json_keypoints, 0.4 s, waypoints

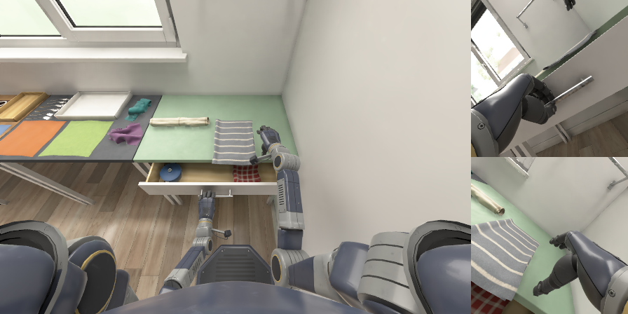R 592 -123 930, 49 9 -87, 86 15 50, 96, tips 15 -12 123, 21 104 125, 4 106 126, -12 107 122, -28 104 102. L 412 118 711, 74 0 -67, -67 1 -74, 6, tips 16 -37 123, 21 -58 124, 4 -59 124, -13 -59 122, -27 -58 109. Base. Head 0 54. Camera 106 0 1496, 58 0 -81, 0 -100 0
{"right": {"points": [533.7, -132.8, 1034.5, 542.8, -131.0, 901.6, 642.0, -114.0, 959.3], "thumb": [15.1, -11.8, 123.0], "index": [20.7, 104.0, 124.8], "middle": [4.0, 106.4, 125.6], "ring": [-12.3, 106.7, 121.8], "little": [-27.9, 104.2, 102.2]}, "left": {"points": [323.1, 117.8, 791.6, 403.4, 117.7, 701.5, 420.9, 117.5, 720.8], "thumb": [15.7, -37.3, 122.9], "index": [21.3, -58.2, 124.1], "middle": [4.2, -58.6, 124.5], "ring": [-13.1, -58.5, 122.0], "little": [-27.4, -57.7, 109.4]}, "base": [0.0, 0.0, 0.000], "head": [0.000, 0.948]}

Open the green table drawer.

{"right": {"points": [533.3, -132.8, 1034.8, 542.4, -131.1, 901.9, 641.6, -114.0, 959.5], "thumb": [15.2, -12.0, 122.9], "index": [20.3, 105.6, 123.9], "middle": [4.2, 106.6, 125.7], "ring": [-12.2, 106.9, 121.7], "little": [-27.8, 104.0, 102.0]}, "left": {"points": [321.5, 118.4, 791.9, 403.8, 118.4, 703.9, 417.2, 118.4, 718.8], "thumb": [18.5, -61.4, 111.9], "index": [20.4, -45.3, 118.9], "middle": [4.0, -52.0, 121.6], "ring": [-12.3, -51.8, 119.2], "little": [-27.3, -57.6, 109.4]}, "base": [-30.6, 0.0, 0.002]}
